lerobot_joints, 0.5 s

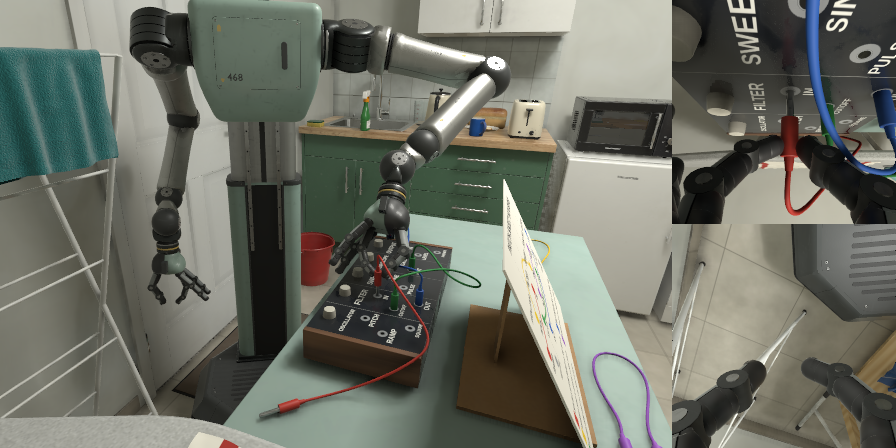R joints -57 1 6 107 -5 -42 -88, 88 -277 626, 13 -5 -99, 1 100 -5, 25, tips 0 -22 145, 23 102 129, 0 20 147, -23 102 129. L joints 66 71 -108 126 -3 -34 -15, 517 224 913, 65 -32 -68, 50 87 6, 8, tips 0 18 145, 23 -82 143, 0 -8 146, -23 -82 143. Torso joints 808. Base. Camera 1199 27 1281, -92 16 -36, 16 99 1
{"right_j1.pos": -56.8, "right_j2.pos": 0.8, "right_j3.pos": 6.3, "right_j4.pos": 106.6, "right_j5.pos": -5.1, "right_j6.pos": -41.9, "right_j7.pos": -88.4, "right_grip.pos": 20, "right_thumb_x.pos": 0.0, "right_thumb_y.pos": -22.3, "right_thumb_z.pos": 145.1, "right_index_x.pos": 23.0, "right_index_y.pos": 102.3, "right_index_z.pos": 129.3, "right_middle_x.pos": 0.0, "right_middle_y.pos": 20.2, "right_middle_z.pos": 146.7, "right_ring_x.pos": -23.0, "right_ring_y.pos": 102.3, "right_ring_z.pos": 129.3, "left_j1.pos": 66.4, "left_j2.pos": 71.3, "left_j3.pos": -108.3, "left_j4.pos": 125.6, "left_j5.pos": -3.4, "left_j6.pos": -34.4, "left_j7.pos": -15.3, "left_grip.pos": 6, "left_thumb_x.pos": 0.0, "left_thumb_y.pos": 17.9, "left_thumb_z.pos": 145.4, "left_index_x.pos": 23.0, "left_index_y.pos": -82.3, "left_index_z.pos": 143.2, "left_middle_x.pos": 0.0, "left_middle_y.pos": -7.7, "left_middle_z.pos": 146.3, "left_ring_x.pos": -23.0, "left_ring_y.pos": -82.3, "left_ring_z.pos": 143.1, "t1.pos": 808.3, "forward.pos": 0.0, "left.pos": 0.0, "turn_left.pos": 0.0}

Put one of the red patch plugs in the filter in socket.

{"right_j1.pos": -56.8, "right_j2.pos": 0.8, "right_j3.pos": 6.3, "right_j4.pos": 106.6, "right_j5.pos": -5.1, "right_j6.pos": -41.9, "right_j7.pos": -88.4, "right_grip.pos": 20, "right_thumb_x.pos": 0.0, "right_thumb_y.pos": -22.2, "right_thumb_z.pos": 145.2, "right_index_x.pos": 23.0, "right_index_y.pos": 102.3, "right_index_z.pos": 129.4, "right_middle_x.pos": 0.0, "right_middle_y.pos": 20.9, "right_middle_z.pos": 147.0, "right_ring_x.pos": -23.0, "right_ring_y.pos": 102.3, "right_ring_z.pos": 129.4, "left_j1.pos": 66.3, "left_j2.pos": 71.2, "left_j3.pos": -108.2, "left_j4.pos": 125.1, "left_j5.pos": -3.4, "left_j6.pos": -34.1, "left_j7.pos": -15.2, "left_grip.pos": 0, "left_thumb_x.pos": 0.0, "left_thumb_y.pos": 12.1, "left_thumb_z.pos": 143.7, "left_index_x.pos": 23.0, "left_index_y.pos": -82.2, "left_index_z.pos": 143.3, "left_middle_x.pos": 0.0, "left_middle_y.pos": -0.6, "left_middle_z.pos": 143.4, "left_ring_x.pos": -23.0, "left_ring_y.pos": -82.2, "left_ring_z.pos": 143.2, "t1.pos": 808.3, "forward.pos": 0.0, "left.pos": 0.0, "turn_left.pos": 0.0}
